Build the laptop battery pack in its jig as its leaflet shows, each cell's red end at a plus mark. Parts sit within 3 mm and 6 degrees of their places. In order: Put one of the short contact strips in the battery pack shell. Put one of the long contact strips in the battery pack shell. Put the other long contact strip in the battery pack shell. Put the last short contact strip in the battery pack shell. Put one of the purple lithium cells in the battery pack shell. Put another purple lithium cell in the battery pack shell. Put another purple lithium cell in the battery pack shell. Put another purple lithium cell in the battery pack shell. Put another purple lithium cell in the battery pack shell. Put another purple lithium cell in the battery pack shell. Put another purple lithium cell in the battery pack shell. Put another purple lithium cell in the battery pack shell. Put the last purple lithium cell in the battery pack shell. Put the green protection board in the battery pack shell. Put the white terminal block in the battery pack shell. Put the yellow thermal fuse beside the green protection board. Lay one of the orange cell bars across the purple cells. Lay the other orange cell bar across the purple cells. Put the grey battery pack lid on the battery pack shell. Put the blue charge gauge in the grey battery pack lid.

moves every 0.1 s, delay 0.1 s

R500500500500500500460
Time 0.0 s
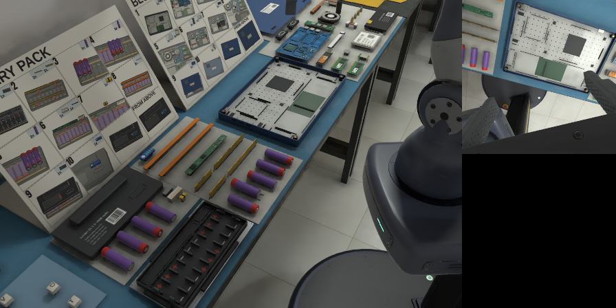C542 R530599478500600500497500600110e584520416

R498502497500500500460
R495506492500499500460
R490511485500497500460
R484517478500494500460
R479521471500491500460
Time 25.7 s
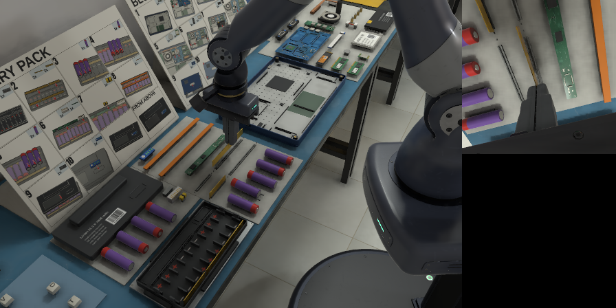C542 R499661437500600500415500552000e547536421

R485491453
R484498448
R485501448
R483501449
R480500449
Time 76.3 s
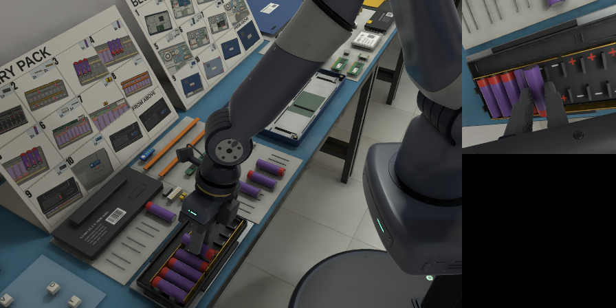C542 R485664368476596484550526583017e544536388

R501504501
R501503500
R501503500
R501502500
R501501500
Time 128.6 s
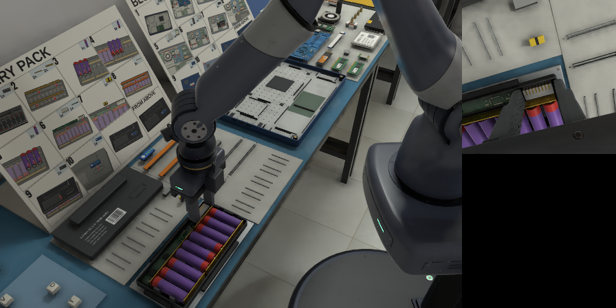C542 R486667392501600500552500585040e537541396

R500488502
R495478508500498500500
R489474515500497500500
R483483521500497500500
R479494523500497501492
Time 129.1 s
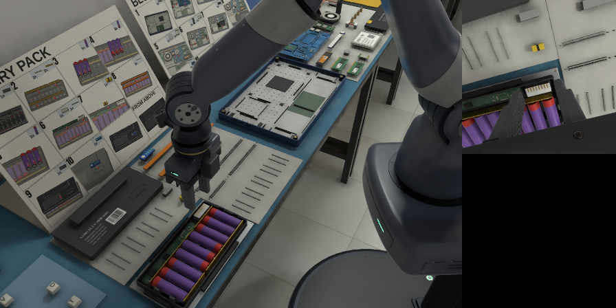C542 R483659395501600500550499587040e540538398

R483502519500497501500
R490504512
R495503505
R499503502500500500500
hold
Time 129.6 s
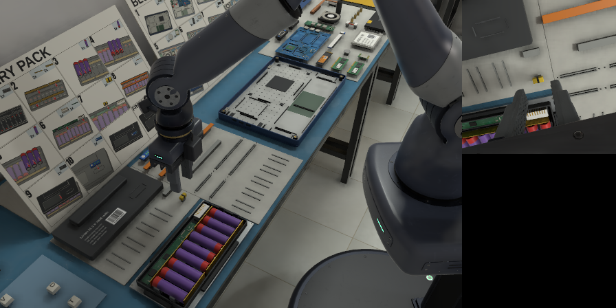C542 R475659403500600500547500588032e536541402

hold
R501500500500500500493
R501503500
R501507499
R502513499500501500500
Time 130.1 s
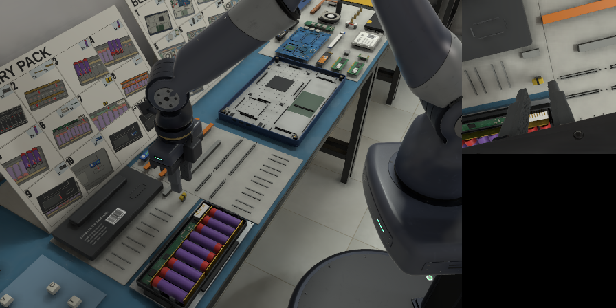C542 R475660403500600500547500589025e536542402

R503516499
R502514500500501500500
R501509500
R501505500
R500502500
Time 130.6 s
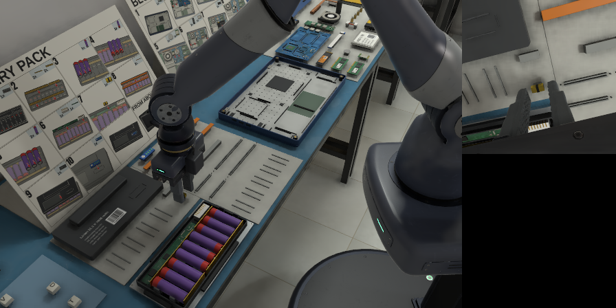C542 R476667403501600500548500588025e532545402

hold
R500500500
R501499500500500500475
R501499500
hold
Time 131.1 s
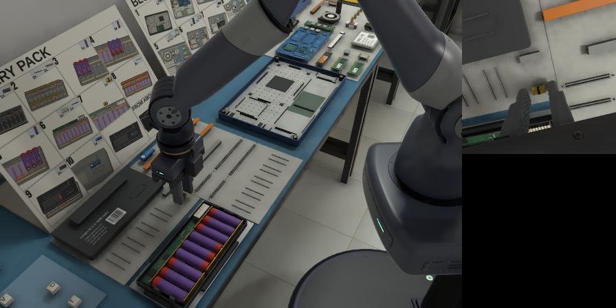C542 R476668402501600500548500588019e532546402

hold
R501499500
R501494500
R500487499
R501479492
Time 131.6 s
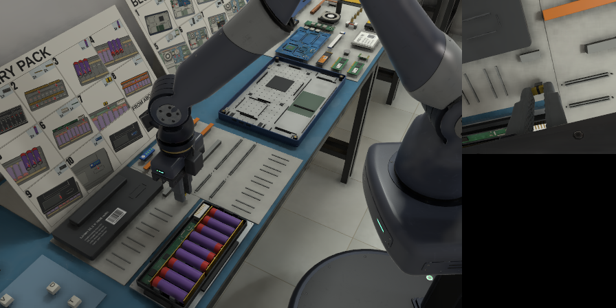C542 R476666402501600500548500588015e532545402

R502475482500501500500
R504481467500502500500
R506491456500503500500
R506501458
R506507469499502500500
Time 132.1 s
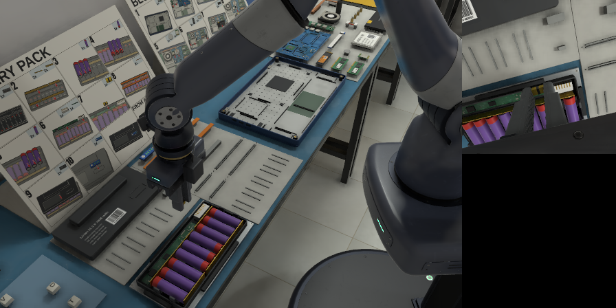C542 R477658386500600501551499586015e538540395

R504511482
R502511491
R501507497
R501503500
hold
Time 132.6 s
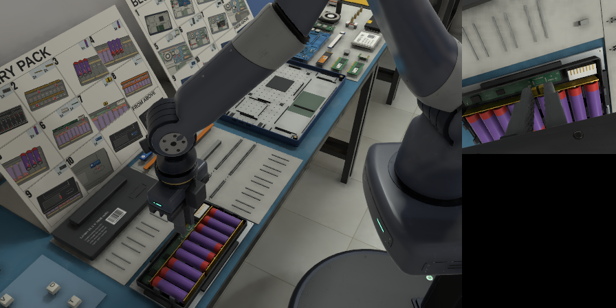C542 R478663379500600500552500585015e536543390

hold
hold
R501503501
R501506502
R501507502
R500506501
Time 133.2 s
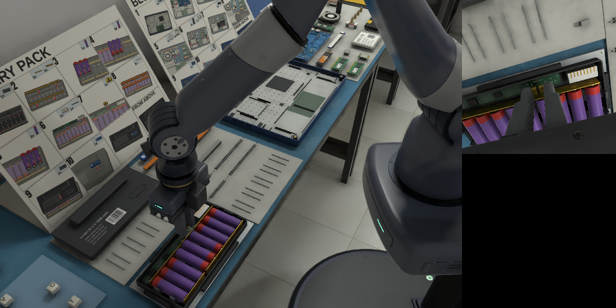C542 R479665379500600500552500586015e535544390

R500505500
R501503500
hold
R502501501
R501502501
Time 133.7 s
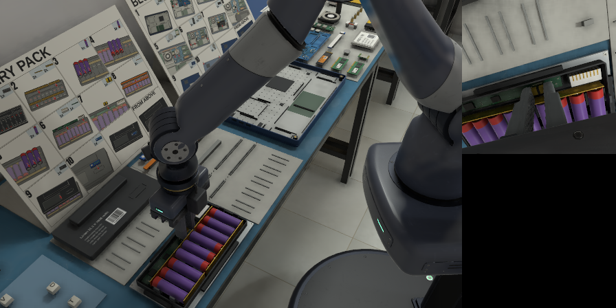C542 R479667379500600500552500585015e534545390

R500502501
R500501500
R501501500
R501502500
hold
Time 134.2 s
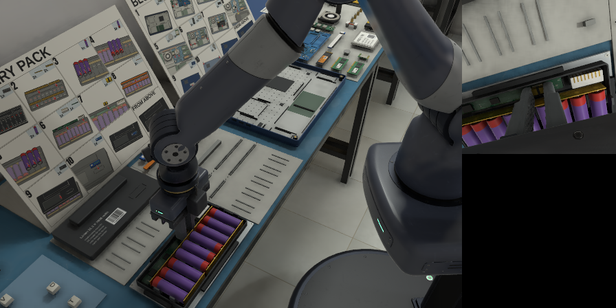C542 R478668379500600500552500585015e533545389

R501502501
R501503501
hold
hold
R500500501
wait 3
R501499501
hold
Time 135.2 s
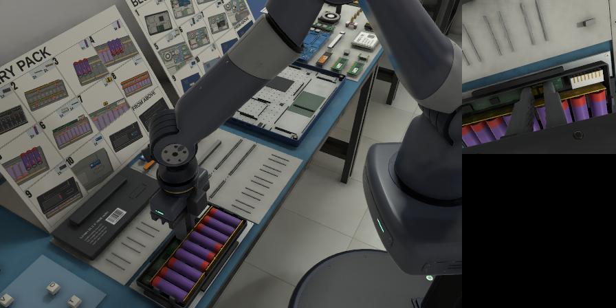C542 R478668379501600500552500586015e533546390

hold
hold
R500499501500500500514
R500499501500500500506
R501500500
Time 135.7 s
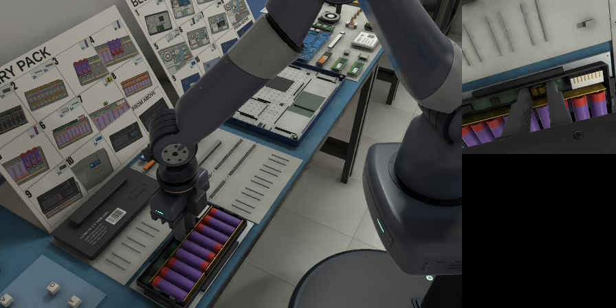C542 R478668379500600500552500586025e533545390

hold
R501498500
R501493501
R501487503500499501500
R499479510500495501500
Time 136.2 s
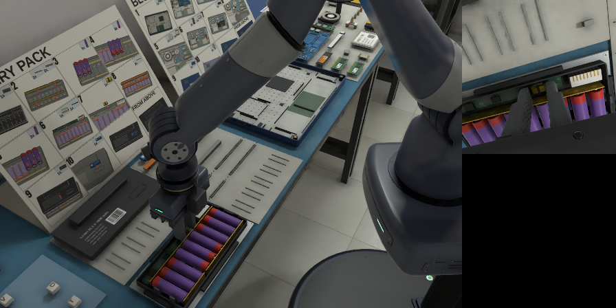C542 R478666379500600500552500586021e534545390

R496475518500489500500
R493481529500482500500
R491490536500476500515
R489496538500473500500
R489499536500471500500
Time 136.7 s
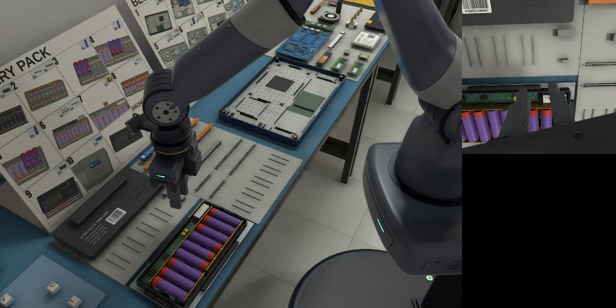C542 R475657393500600499523501597029e537541396

R491500537501470500500
R493500537501471500500
R494500537500470500500
R493499535500470500500
R492499534500470500500
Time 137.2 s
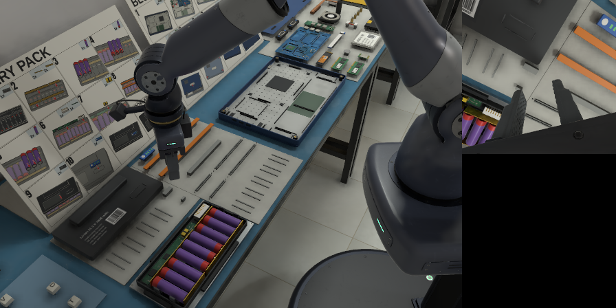C542 R470658413500600499468501595036e534544406

R492500534500471500500
R493501536501472501500
R494502536501473501500
R494502533500477500500
R493502529500482500500
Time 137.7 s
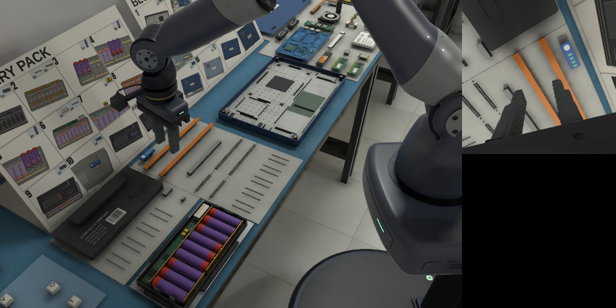C542 R465658432500600500424500566036e531548416

R494503521500487500500
R497504513500492500500
R499504508
R500502503
hold
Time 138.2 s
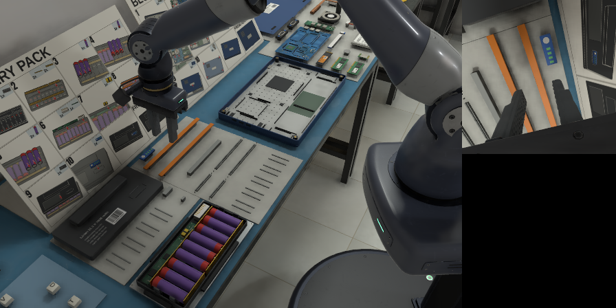C542 R463661440501600499414501552036e529552421

R501499500
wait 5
R501499499
hold
hold
R501500500500500500484
R503500503
R504501506
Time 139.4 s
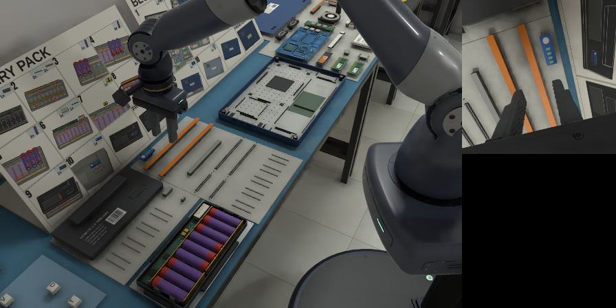C542 R463661440501600500415501552032e529552421

R507505510
R509510511
R508513509
R504514504
R502511502
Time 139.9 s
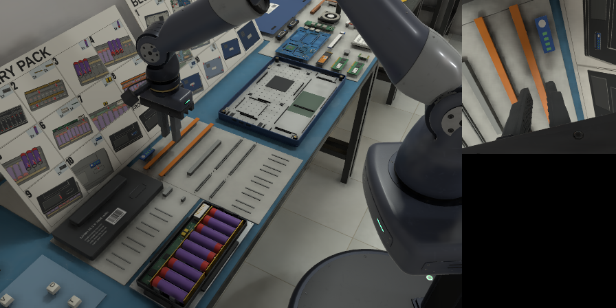C542 R466665445500600499415501552020e529553424

R502507501501500501500
R502503501
R501501500500500500500
hold
R500500501500500500480
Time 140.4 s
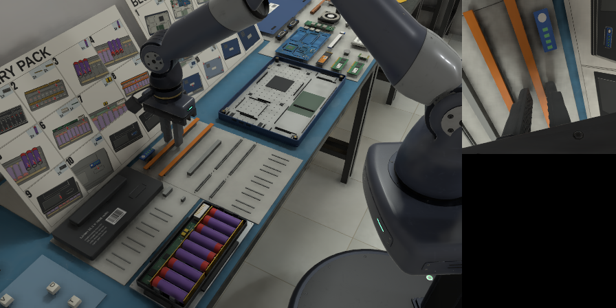C542 R466669445500600500415500552020e528555425

hold
hold
hold
R501498500
R502492500
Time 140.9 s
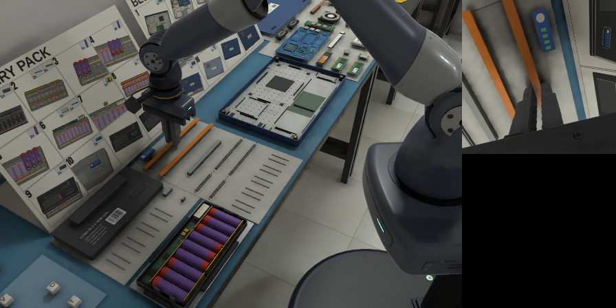C542 R466669446500600500415500552009e528555425

R502485498
R504477489
R508473476
R511480461
R514490449
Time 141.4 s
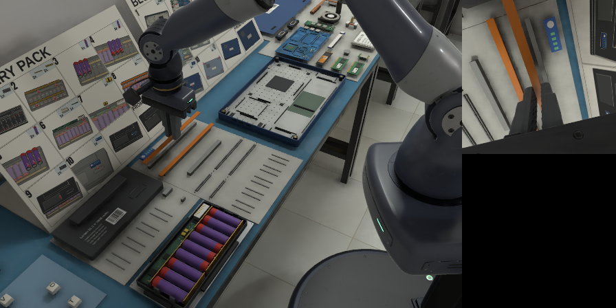C542 R468660441500600500415500552009e532549421

R516497443
R518499442
R519500442
R519501444
R519499444
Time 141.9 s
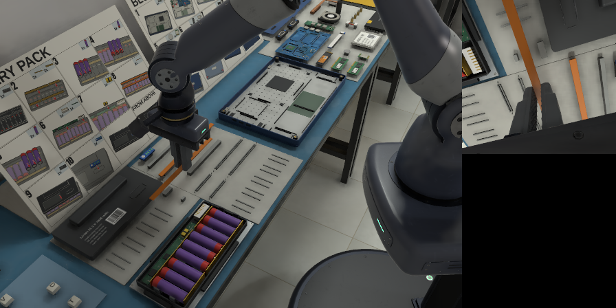C542 R476658411500600501415500552009e537540406

R518497445
R516497446
R515498445
R514501450
R511504459
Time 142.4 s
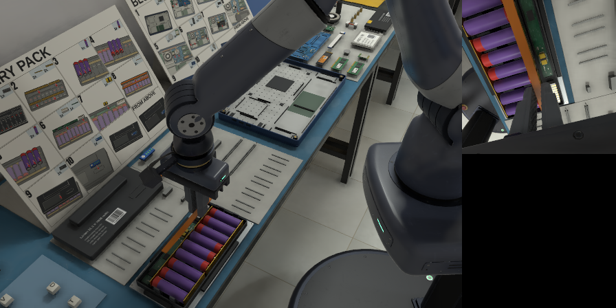C542 R486657380500600501415500552009e543537391

R508506471
R505507482
R502506493
R501505499
hold
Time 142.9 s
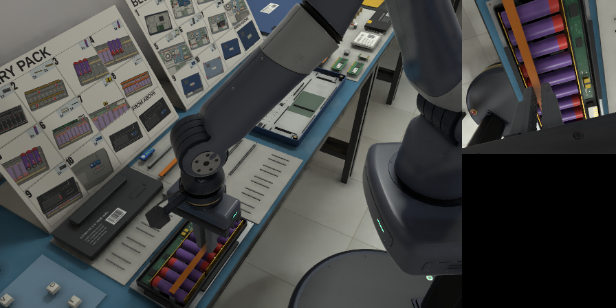C542 R489661366500600500415500552009e543538383

hold
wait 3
R500499502
hold
hold
hold
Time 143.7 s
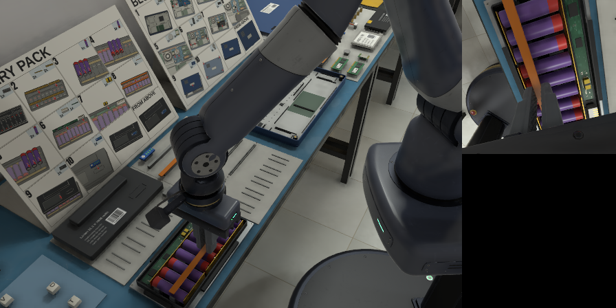C542 R489661367500600500415500552009e542539384

R500502500
R500505500
R500506500
R500505501
R500504501
R500503501
